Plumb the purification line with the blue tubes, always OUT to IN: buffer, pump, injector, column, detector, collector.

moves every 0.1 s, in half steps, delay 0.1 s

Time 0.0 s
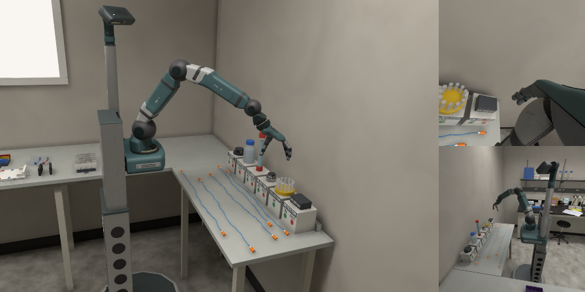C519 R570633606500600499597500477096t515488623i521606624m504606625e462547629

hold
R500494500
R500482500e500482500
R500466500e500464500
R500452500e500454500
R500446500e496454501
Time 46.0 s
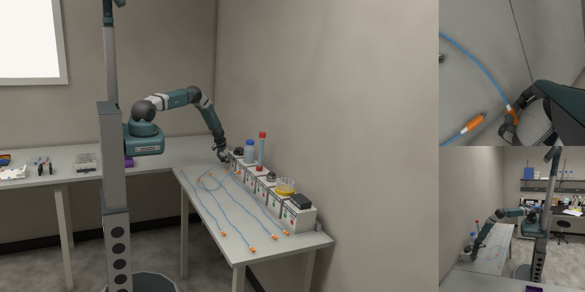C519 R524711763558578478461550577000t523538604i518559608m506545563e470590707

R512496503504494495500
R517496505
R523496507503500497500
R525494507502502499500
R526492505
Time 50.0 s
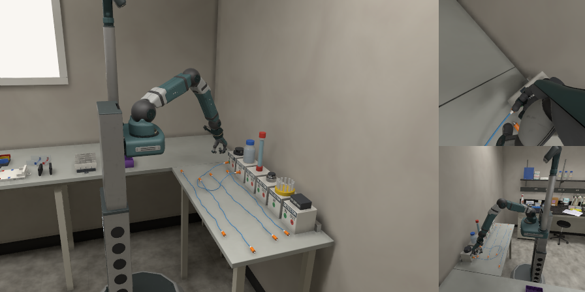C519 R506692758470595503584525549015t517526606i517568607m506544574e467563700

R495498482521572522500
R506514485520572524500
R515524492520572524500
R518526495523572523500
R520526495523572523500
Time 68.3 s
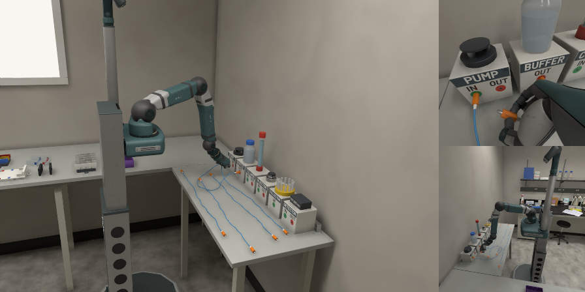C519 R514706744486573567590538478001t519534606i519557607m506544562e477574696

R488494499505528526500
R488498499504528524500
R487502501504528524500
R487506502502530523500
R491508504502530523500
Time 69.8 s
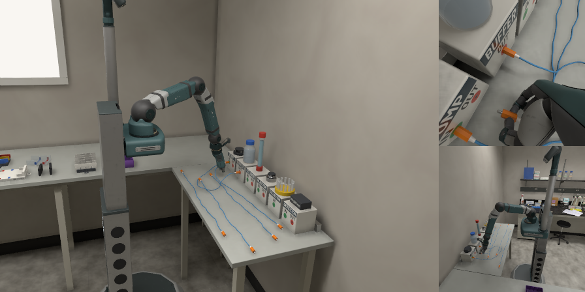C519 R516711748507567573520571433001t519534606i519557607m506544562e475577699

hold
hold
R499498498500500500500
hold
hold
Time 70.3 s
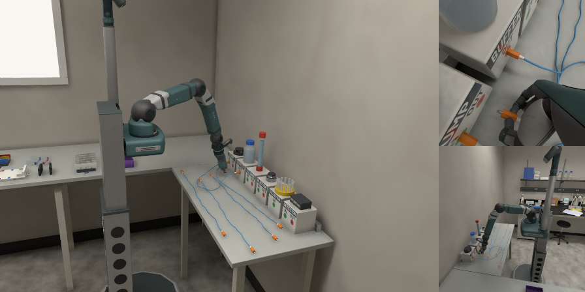C519 R517711748507567573520571433001t519534606i519557607m506544562e475578699

R512502503500502500500
R521502508500506500500
R528504512502508501500
R528504510502508501500
R523502508
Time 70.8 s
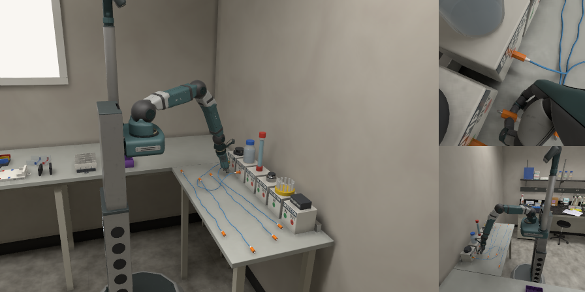C519 R522712750510567574517572432001t519534606i519557607m506544562e476580699

R517498507
R513500504500502500500t500510495i502489493m500501500
R510500503
R506500502
Rt501512494i502488493
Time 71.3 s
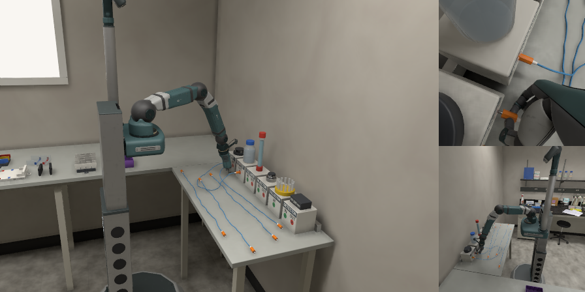C519 R526712752511567573515572432002t519534606i519557607m506545562e477583699

Rt502515492i503486491
Rt502517491i502484489
Rt504519489i499483488
hold
Rt504516492i503486492m500500499
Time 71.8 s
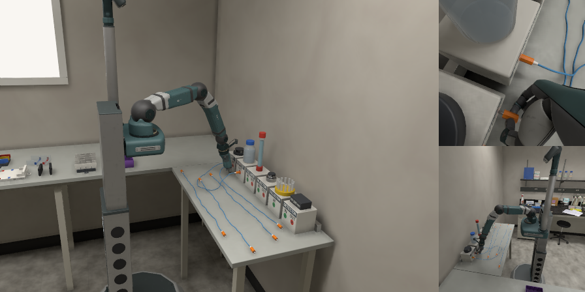C519 R526712752511567574515572432001t518535606i519557606m506545562e478583699

Rt503512495i502490495
Rt503512494
Rt503515492i503487492m500500501
Rt503517490i503485490
Rt503520488i504483488
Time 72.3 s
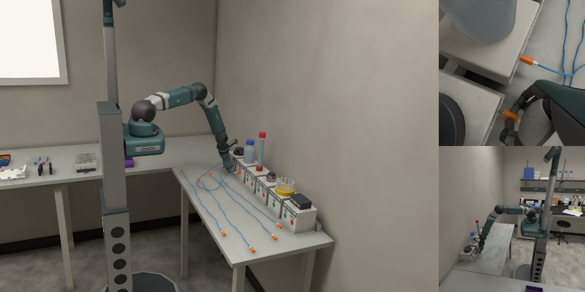C519 R526712752511567574515572432002t518534606i519557606m506545562e478583699

Rt504522487i505481487
Rt504523486i505480486
Rt504524485
Ri505479485
hold
Rt504520488i504482488
Rt504516491i503485491m500501498
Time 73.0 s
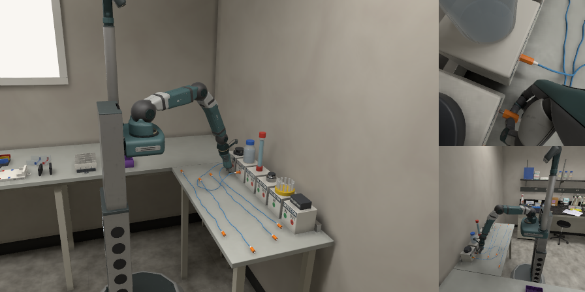C519 R526712752511567574515572432001t518535605i519557606m506545562e478583699

Rt503512494i502488494
Rt503511494i502489494m500500499
Rt503514493i501486491m500499501
Rt504517491i500483488
R498498499t504519489i501482487
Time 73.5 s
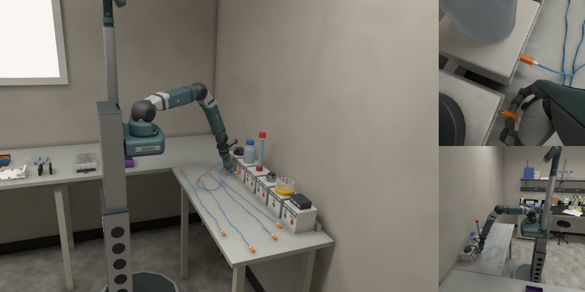C519 R526712752511567574515572432001t518535605i521557607m506545561e478583699

R494496498t504521487i503480486m500500501
R496496499
R501496502t503518490i504484489m500501499
R505496504t502514493i502487492m500501498
R508498502t502510496i502490495
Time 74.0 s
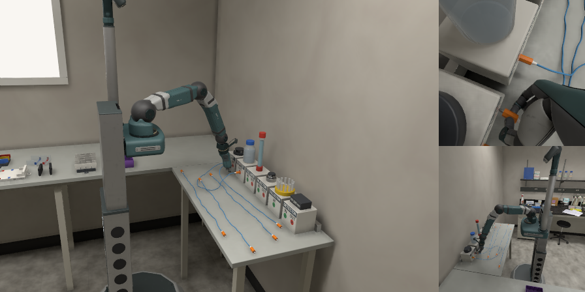C519 R526711752511567573515572432001t520535605i519557607m506546561e477582699

Rm500499500
Rt502513494i501487492m500499501
R504500501t503516492i503485490
Rt503518490i503483488m500500501
Rt504520488i504481486
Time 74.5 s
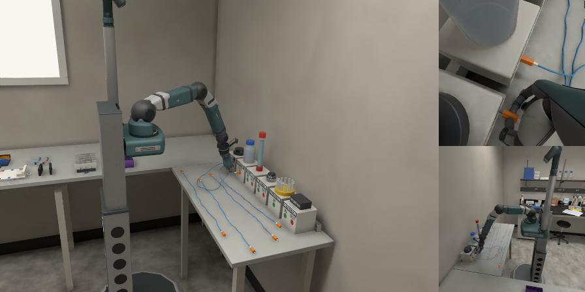C519 R526711752511567573515572432001t519535606i519557607m506545562e477582699

Rt504523486i505480485
Rt504524485i505479484
hold
Rt504523486
hold
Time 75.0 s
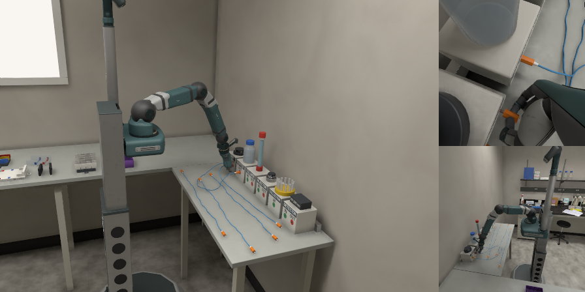C519 R526711752511567573515572432001t519536605i519557607m506545562e477582699

hold
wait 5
R505500504
R509500505
R511502505
R509502505
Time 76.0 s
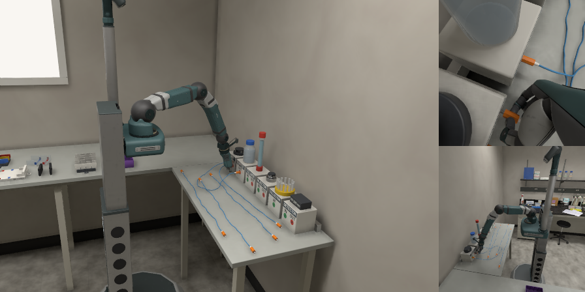C519 R527711752511567573515572432001t518536605i519557607m506545562e478582699

R509498507
R509496507
R511496505
R512496503
hold
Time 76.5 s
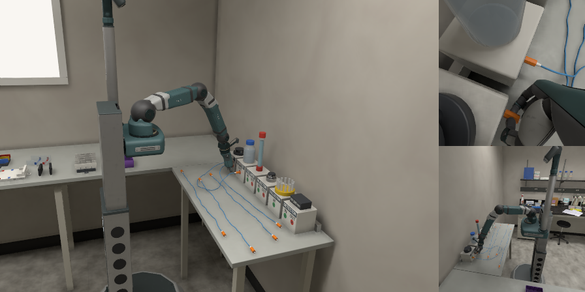C519 R528711753511567573515572432000t517536605i519557607m506545562e478583699

R507498504
R501500502
R498500499
R498500499
R498500499
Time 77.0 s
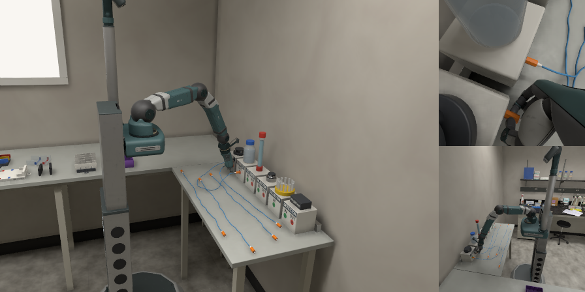C519 R528711753512567574515572432000t517536605i519557607m506545562e478583699

hold
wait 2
R508500502
R513500506500502500500t506523486i505478483
R517498507
R519498507
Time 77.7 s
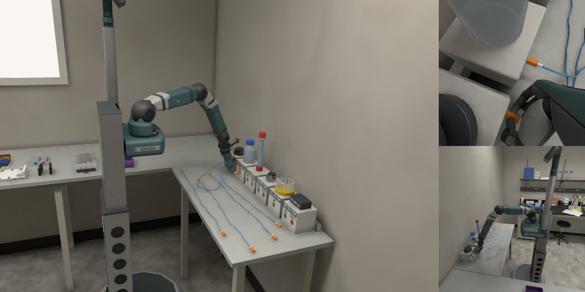C519 R528711753511567573515572432000t517536605i519557607m506545562e478584699

R516496509
R514494508t505523485i505478484
R512494510
R509496511
R504498507
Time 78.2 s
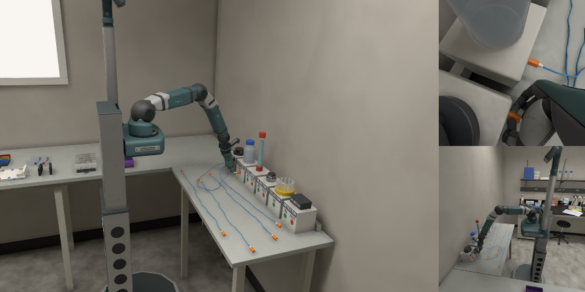C519 R529711753512567573515572432000t515536604i519558607m506545562e478584699

R501500502
R500500500
R498502499
R498502499
hold
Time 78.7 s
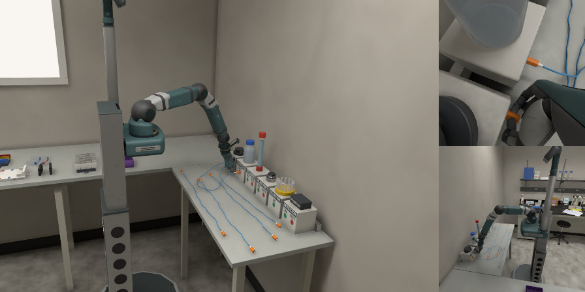C519 R528711753512567574515572432000t516536605i519557607m506545562e478584699

R498500499
hold
Rt504518490i504483489
Rt501506497i501493497
Rt500499500i500501500
Rt500497500i500503500
Rt500495500i500504499
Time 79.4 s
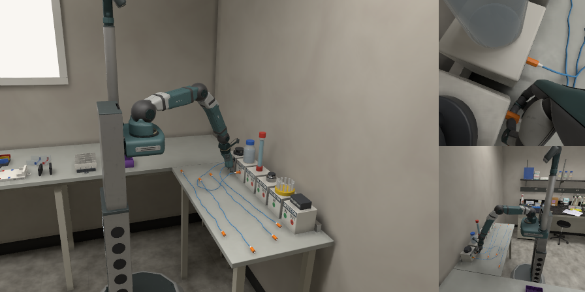C519 R528711753512567574515572432002t516535605i518558608m506545562e478583699

Rt500490501i499509499m500499505
R500500500t501490502i499509500m500498507
Rt501496501i499505501m500498508
Rt501500500m500500506
Rm500500505
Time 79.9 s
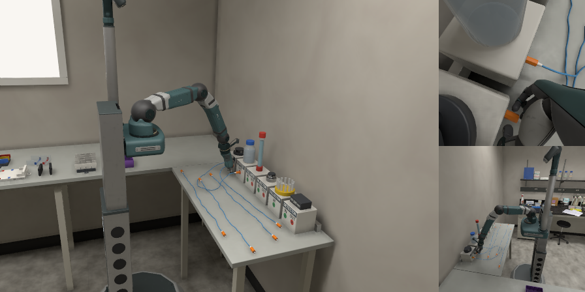C519 R528711753512567573515572432017t516524607i517569607m506543569e478583699

hold
Rm500500502
Rm500501502
R499496498
R493478481501498498500
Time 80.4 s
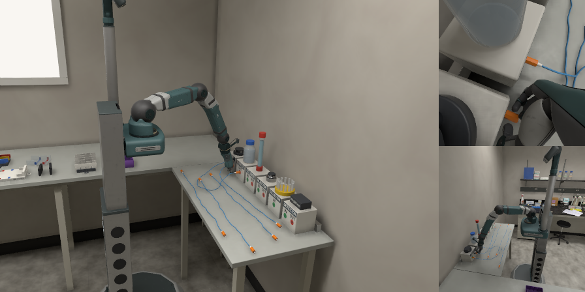C519 R528711753512567573515572432015t517526606i517568608m506544574e478583699

R486456461499492498500t499494500i499506499
R479444436496478493500t498486507i498516509
R475446418494464486500t499482514i498520517
R477456406492458483500t500481517i499514515
R481468399490460483500t502488511
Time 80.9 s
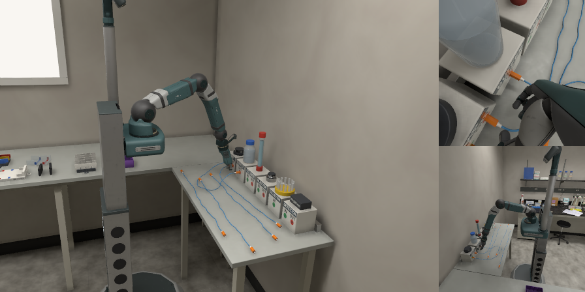C519 R523699738503568573533568435040t516511617i515587622m506544575e478565690

R490478395490462483500t500495504i500503502
R501484394488464482500t499499501
R514490394486468484500t499499500
R526492395484470483500t499499500
R534496395484470483500
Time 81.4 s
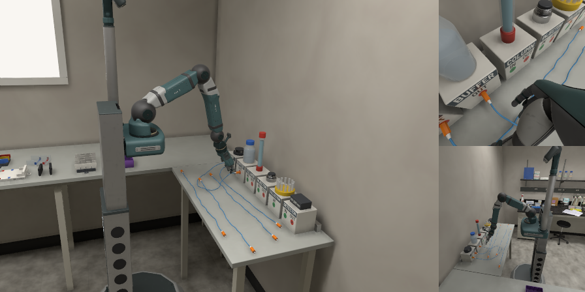C519 R522695712492575566561556443051t515502625i515592626m506544575e482557678

R540498397482470482500
R542498397480472484500
R542498397480472484500
R542498397478470483500
R542498397475470485500
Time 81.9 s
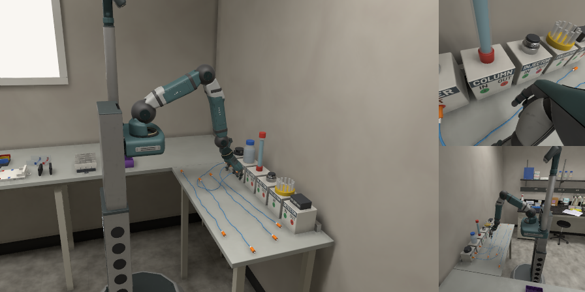C519 R531694685489586549582536455051t515502624i515592626m506544575e488555662

R542498397475470487500
R540500397472470488500
R540500397472470490500
R542498397472470490500
R539498399470468489500
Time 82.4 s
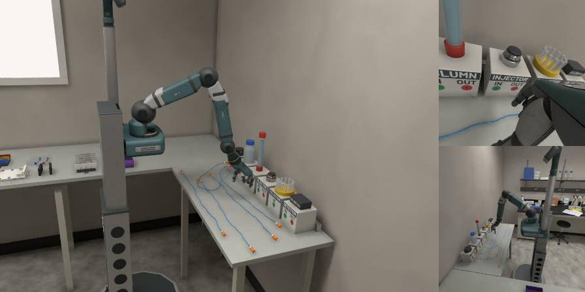C519 R543694655490597522596516476052t515502624i515592626m506544575e492556643

R539498399467468491500
R539500399467468493500
R541502399466468495500
R542504402466466495500
R544504402464466496500
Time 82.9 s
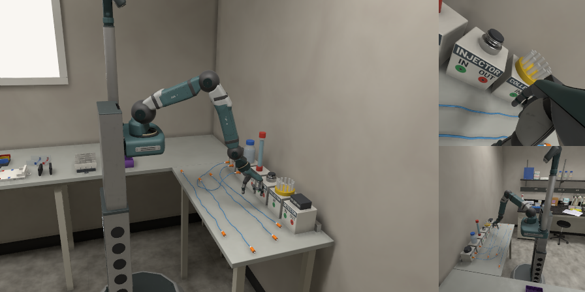C519 R553694630494600493600506500052t515502624i515592626m506544575e493559633

R548508405464464496500
R550514410463464498500
R551532423463464498500
R547550438465464498500
R535558466469466500500
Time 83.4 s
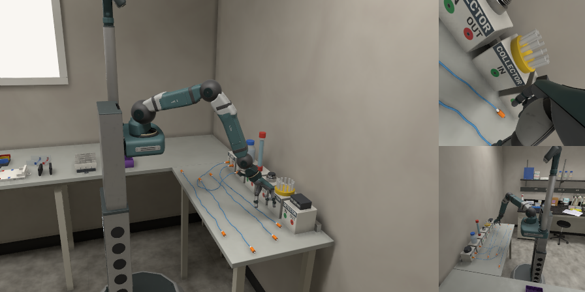C519 R568699604505591458594510533052t515502624i515592626m506544575e497573622

R520556489477472500500
R508536500486484498500
R501512502494494498500
hold
hold
